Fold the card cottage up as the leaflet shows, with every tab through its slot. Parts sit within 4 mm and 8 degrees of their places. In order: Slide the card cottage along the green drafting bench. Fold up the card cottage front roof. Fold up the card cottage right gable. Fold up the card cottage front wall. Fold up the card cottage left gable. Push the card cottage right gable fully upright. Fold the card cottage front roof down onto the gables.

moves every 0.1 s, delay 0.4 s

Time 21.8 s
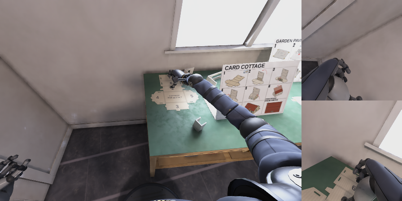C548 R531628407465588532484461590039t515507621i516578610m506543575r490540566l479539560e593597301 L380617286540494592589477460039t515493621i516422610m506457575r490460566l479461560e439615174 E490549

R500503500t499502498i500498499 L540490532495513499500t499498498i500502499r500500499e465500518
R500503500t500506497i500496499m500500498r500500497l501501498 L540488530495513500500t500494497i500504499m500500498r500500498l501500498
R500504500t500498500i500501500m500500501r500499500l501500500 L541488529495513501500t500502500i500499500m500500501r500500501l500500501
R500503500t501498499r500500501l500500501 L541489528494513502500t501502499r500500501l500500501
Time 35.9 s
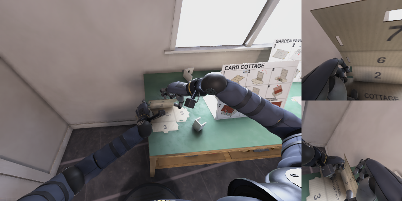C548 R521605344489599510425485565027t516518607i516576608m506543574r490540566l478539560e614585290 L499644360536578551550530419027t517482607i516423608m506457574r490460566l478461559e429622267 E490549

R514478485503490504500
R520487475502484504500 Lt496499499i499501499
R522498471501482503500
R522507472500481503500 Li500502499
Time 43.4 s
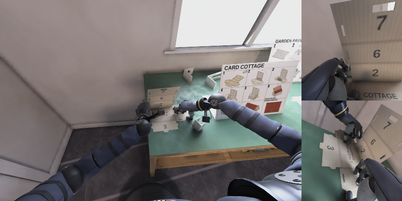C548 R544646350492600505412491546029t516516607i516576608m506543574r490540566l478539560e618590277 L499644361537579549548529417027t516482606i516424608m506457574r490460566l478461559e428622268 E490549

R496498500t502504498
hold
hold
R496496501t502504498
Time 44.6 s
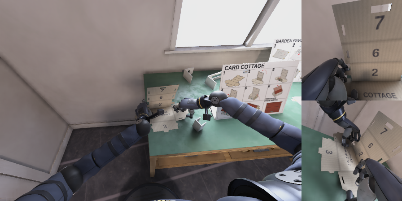C548 R543641350491600505412490545027t516518607i516576608m506543574r490540566l478539560e619589278 L498644361537579549548529417028t517483607i516424608m506456575r490460566l478461559e428621268 E490549

Rt499497501 Lt499500499
hold
Rt499498501 Lm500500501
R501500500
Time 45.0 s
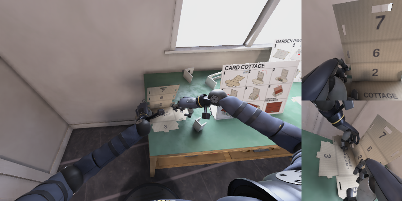C548 R541640350491599505412490545024t517521605i516576608m506543574r490540566l478539560e619589278 L499644360538579549548529417028t517483607i516424608m506456574r490460566l478461559e428621267 E490549

hold
hold
hold
R507504500500499500500 Lt499501500
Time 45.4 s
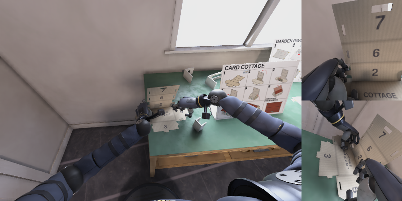C548 R541640350491599505412490545027t516518606i516576608m506543574r490540566l478539560e619589278 L499644360537579549548529417028t517483606i516424608m506456574r490460566l478461559e428621268 E490549

R514508499
R514511500500499500500
R509512501500499500500 Lt498500499
R503512501
R500510501
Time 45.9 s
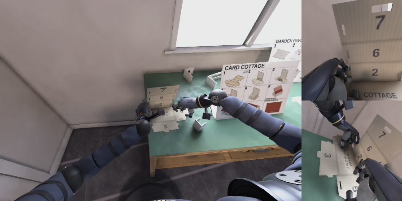C548 R543640349491599505411490545027t516517607i516576608m506543574r490540566l478539560e620588278 L499644360538579549548529417028t517483606i516424608m506456575r490460566l478461559e428621268 E490549

R498507502
R497505502
R496503502 Lm500500499
R495503503
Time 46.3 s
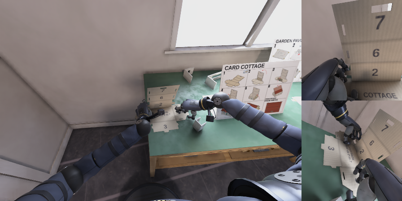C548 R547645349491599505411489544027t516517607i516576608m506543574r490540566l478539560e620589276 L499644360537579549548529417028t517483606i516424608m506456575r490460566l478461559e428621268 E490549

R495501502
R496499501
R496497501
R496495501
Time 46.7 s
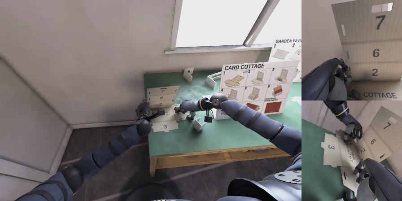C548 R546646350491599505411490544027t516517607i516576608m506543574r490540566l478539560e619590277 L499644360537579549548529417027t517482606i516424608m506456575r490460566l478461559e428622268 E490549

R496493501 Lt498501500
R496492501t501502499 Lm500501500
R496492501 Li500501499
R495491500t501503498
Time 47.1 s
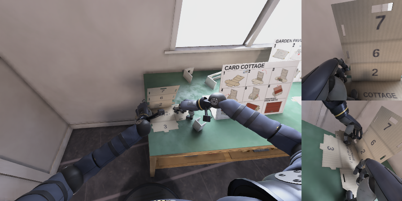C548 R544646350491599505411490544028t516516607i516576608m506543574r490540566l478539560e618591277 L499644360537579549548529417027t517482606i516424608m506456574r490460566l478461559e428622268 E490549

R494491500500499500500
R494492500t501503498
R493493500499498501500t501503499 L500504499502498501500i500501500
R493494500499497501500 L500504499504497501500
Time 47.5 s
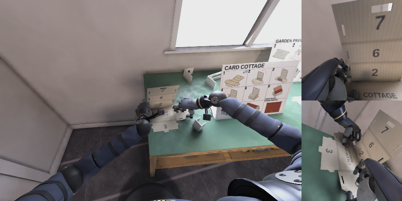C548 R543643350491599505411490544029t516516607i516576608m506543574r490540566l478539560e618590278 L498644360537579549548529417027t516483606i516424607m506457574r490460566l478461559e428622268 E490549

R495496500500497500500t501502499 L500504499503497501500
Rt501501499 Lt499501500m500499500
hold
Lt500501500
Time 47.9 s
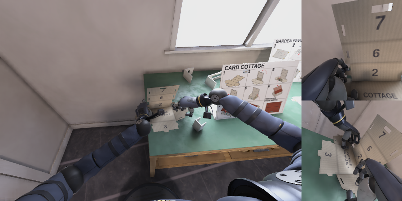C548 R542639350491599505410490542027t516518606i516576608m506543574r490540566l478539560e619589279 L498644360537579550549529418027t516483606i516424607m506457574r490460566l478461559e428622267 E490549

hold
R497500501499499500500t500499500 L500505500502499501500
R496498502499497500500 L500504500503498501500
R495497501500497500500t499499500
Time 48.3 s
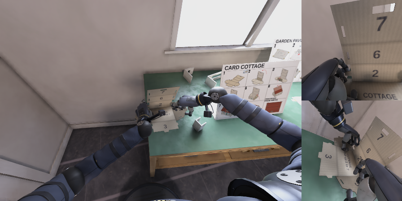C548 R541638350491599505409490540026t517519606i516576608m506543574r490540566l478539560e618589279 L498643360535578552551531419027t516482606i516424608m506456574r490460566l478461559e429622267 E490549

R495497500500497501500 Lt500502500
R494496499500497501500
R493495499500496500500
R491494499500496500500
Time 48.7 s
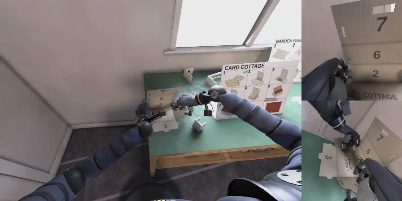C548 R540637350491600504408490537027t517518606i516576608m506543574r490540566l478539560e618589280 L498643360535577553551532420027t516482606i516424608m506456574r490460566l478461559e429623266 E490549

R490494499500496500500 Li500501500
R490495498500495500500
R490496498500495500500
R491496498500495501500 Lt500501499
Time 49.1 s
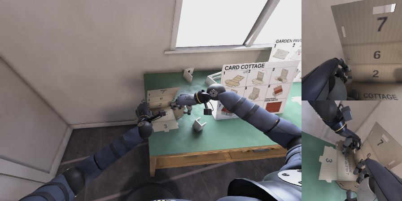C548 R538635350490599504406490533027t516518606i516576608m506543574r490540566l478539560e617590282 L498643360535577554552532421028t516483607i516424608m506456574r490460566l478461559e430623266 E490549

R493497499500496502500
R500500501500500501500t500499500 L501505500
R507503503499504499500
R511505503499505498500
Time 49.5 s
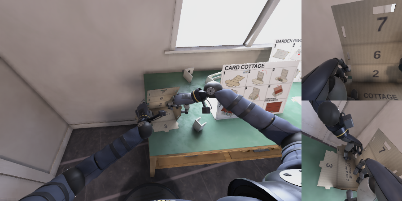C548 R533632348490599503404490526027t516518606i516576608m506543574r490540566l478539560e615591284 L498643360535577554552532421028t517483607i516424608m506456574r490460566l478461559e430623266 E490549

R511506503500505499500 Lt499503500i500499499
R507505502 L500505501t499504500i500498499
R504503501500502500500 L500504502
hold
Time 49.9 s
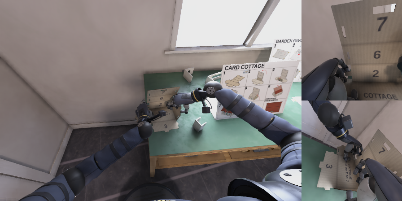C548 R534632349490599503404490527027t516517606i516576608m506543574r490540566l478539560e615591284 L498643360535577554551532421027t517482606i516424608m506456574r490460566l478461559e430623266 E490549

Li500499501
R501501501 Lt499502500
R502502501 Lt498502500
R503502498
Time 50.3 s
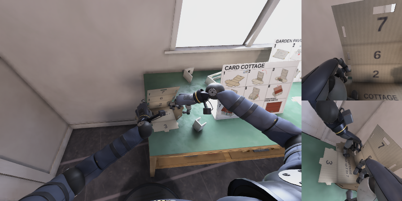C548 R537634349491599504406490531027t516517606i516576608m506543574r490540566l478539560e616590283 L498643360535577554552532421030t517485607i516422607m506456574r490460566l478461559e430623266 E490549

R504501494 L500505500
R503498487
R501494480
R499494476500506500500
R496495477500512500500 Lt498501499
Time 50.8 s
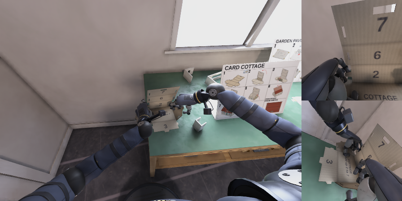C548 R538635349491599504406490531027t516517606i516576608m506543574r490540566l478539560e617590282 L498643361535577554552532421031t516485607i516421608m506456574r490460566l478461559e430623266 E490549

R494499483499515500500
R494502490499517500500
R494504494500518500500
R493505495500518501500
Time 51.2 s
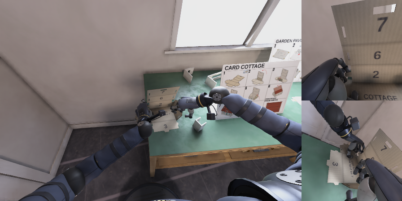C548 R538633341491600504407490535027t516517606i516576608m506543574r490540566l478539560e621585277 L498643361535577554552532421031t516485607i516421608m506456574r490460566l478461559e430623266 E490549

R493506496500517501500e496512495
R494506497500518500500
R493505497500518499500
R493505497500518500500
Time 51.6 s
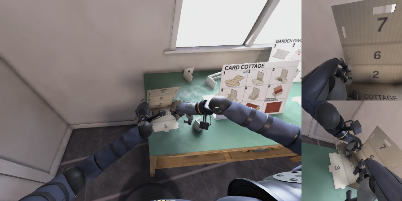C548 R536633336492600506418490557027t516517606i516576608m506543574r490540566l478539560e624584273 L498643361535577554552532421031t516485607i516421608m506456574r490460566l478461559e430623266 E490549

R494506498500518500500
R494507498500518500500 Lt498501499
R492507498500518499500
R492508498500517499500
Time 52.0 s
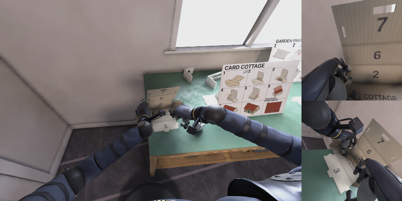C548 R533635334494599508436490576027t516517606i516576608m506543574r490540566l478539560e621592270 L498643361535577554552532421031t516485607i516421608m506456574r490460566l478461559e430623266 E490549

R492510498500511500500
R493511499500506500500
R496508501
hold
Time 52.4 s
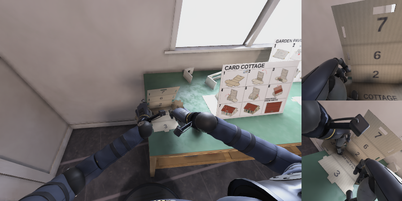C548 R530638333496599509459490591027t516517606i516576608m506543574r490540566l478539560e613604268 L498643361535577554552532421031t516484607i516421608m506456574r490460566l478461559e430623266 E490549

hold
hold
R501505501
R502510502500499500500
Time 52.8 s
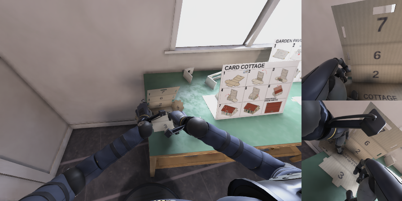C548 R527641332497599510470490595027t516517606i516576608m506543574r490540566l478539560e607610266 L498643361535577554552532421031t516484607i516421608m506456574r490460566l478461559e430623266 E490549

R502511502
R502509503500499500500
R500508502
R500508502
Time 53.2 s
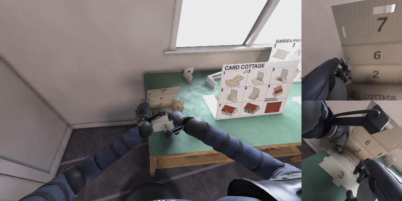C548 R527643333497599510470490595027t516517606i516576608m506543574r490540566l478539560e607611266 L498643361535577554552532421031t516484607i516421608m506456574r490460566l478461559e430623266 E490549

R500506504
R499506506t501500500
R498506508 Lt498502499
R498505507
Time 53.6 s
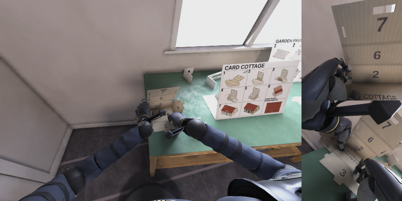C548 R528646333497599510468489594027t516517606i516576608m506543574r490540566l478539560e607610265 L498643361535577554552532421031t516484607i516421608m506456574r490460566l478461559e430623266 E490549

R499503505
R499501505t501501500
R499498504t501502500 Lt498503499
R499495504
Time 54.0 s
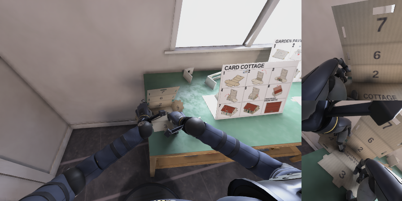C548 R527646335497600509468490594028t516517607i516576608m506543574r490540566l478539560e606611267 L498643361535577554552532421030t516484607i516421608m506456574r490460566l478461559e430623267 E490549

R499492504
R499491503t500503499 Lm500500501
R499494503t500503498
hold
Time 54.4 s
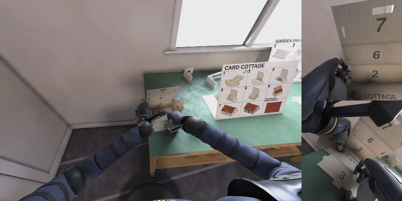C548 R527646336497600509468490594028t517516607i516576608m506543574r490540566l478539560e605611267 L498643361534577554552532421030t516484607i516421608m506456574r490460566l478461559e430623266 E490549

Rt500503498
Rt499500500 Lt498504499
R501500500t499495503i499504503
R502500497500499500500t499493505i499505505 Lm499501500
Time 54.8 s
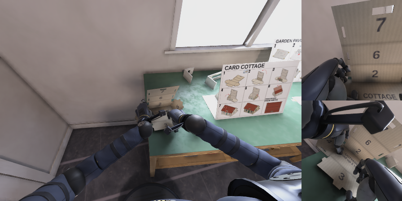C548 R527643336497599510468490594027t516518607i516576608m506543574r490540566l478539560e605611268 L498643361534577554552532421030t516484607i516421608m506456574r490460566l478461559e430623266 E490549

R503500495
R503501495500498500500
R503501496
hold
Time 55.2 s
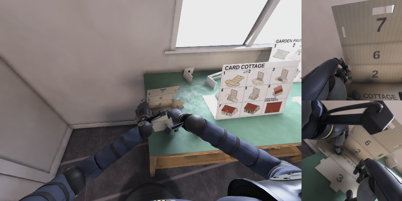C548 R527643336497599510468490594030t516516608i516578610m506543574r490540566l478539560e605611268 L498643361534577554552532421030t516484607i516421608m506456574r490460566l478461559e430623266 E490549

R501500499 Lm500499500
hold
Lm501499500
R499501501
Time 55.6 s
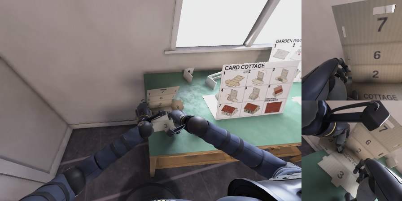C548 R528643334497599510466489594035t515512611i515581612m506543574r490540566l478539560e608609267 L498643361534577554552532421031t516485607i516421608m505457574r490460566l478461559e430623266 E490549

R497503502503500501500
R495505503506501502500
R497507502505501502500
R499507502 Lt497503498
R500506504t500500501
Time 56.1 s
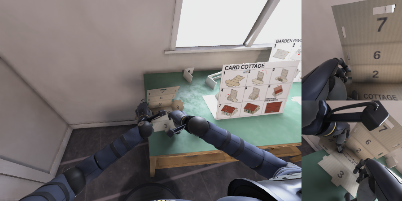C548 R528643334497599510466489594035t515512611i515581612m506543574r490540566l478539560e608609266 L498643361534577554552532421031t516485607i516421608m506456574r490460566l478461559e430623266 E490549

R499506506
R499506507t500499502
R499506507 Lt498502498
R498506508 Lm500501500
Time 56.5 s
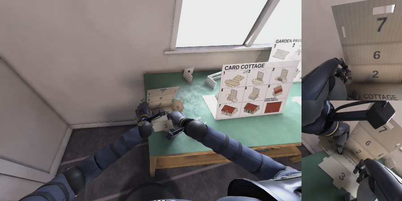C548 R527645335494599516467483593034t515513610i515581612m506543574r490540566l478539560e607611264 L498643361534577554552532421031t516485607i516421608m506456574r490460566l478461559e430623267 E490549

R498506508t500500502
Rt501501502
Lm499500500
hold
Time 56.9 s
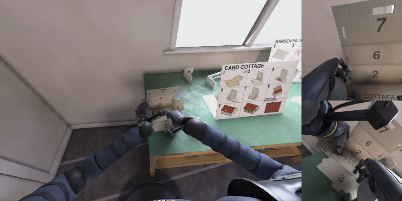C548 R526645337495599516467483593036t515512610i515581612m506543574r490540566l478539560e606611266 L498643361534577554552532421031t516484607i516421608m506456574r490460566l478461559e430623267 E490549

Rt502503502
hold
R499507506
R498507507t502504501
R499508507 Lt497503499
Rt503505501
